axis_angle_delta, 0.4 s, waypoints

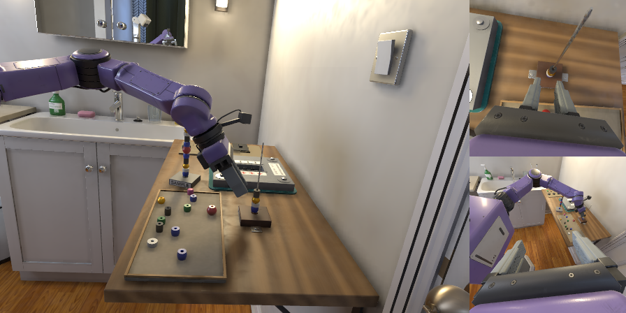R 366 -85 1278, -6 86 -50, 95 21 25, 94. L 649 458 941, 54 19 -82, 33 -94 0, 30. Camera 820 -151 1216, -29 91 -31, 94 33 9

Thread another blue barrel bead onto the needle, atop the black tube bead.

right position: 0.0 0.0 0.0; rotation: -0.37 -0.69 -0.62 0.1
left position: -11.1 1.0 -1.9; rotation: -0.10 0.24 0.97 3.4
